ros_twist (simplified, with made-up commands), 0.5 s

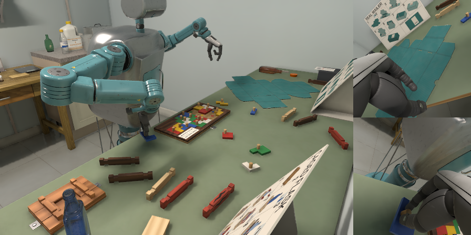R 251 -301 838, 0 0 -100, -63 77 0, 1, tips 15 35 125, 16 58 125, 6 44 70. L 380 440 974, 0 0 -100, -100 0 0, 12, tips 15 -27 125, 15 -66 126, 6 -44 74. Base. Camera 657 -1071 1310, -30 85 -43, 95 32 -3

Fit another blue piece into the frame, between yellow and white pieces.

right_twist: {linear: {x: 0.099, y: 0.177, z: 0.040}, angular: {x: -0.01, y: -0.01, z: -0.60}}
right_gripper: {position: 0.000}
right_thumb: {thumb_x: 0.000, thumb_y: 0.000, thumb_z: 0.000}
right_index: {index_x: 0.000, index_y: 0.000, index_z: 0.000}
right_middle: {middle_x: 0.000, middle_y: 0.000, middle_z: 0.000}
left_twist: {linear: {x: 0.000, y: 0.000, z: 0.000}, angular: {x: 0.00, y: 0.00, z: 0.00}}
left_gripper: {position: 0.013}
left_thumb: {thumb_x: 0.000, thumb_y: 0.000, thumb_z: 0.000}
left_index: {index_x: 0.000, index_y: 0.000, index_z: 0.000}
left_middle: {middle_x: 0.000, middle_y: 0.000, middle_z: 0.000}
cmd_vel: {linear: {x: 0.000, y: 0.000}, angular: {z: 0.000}}
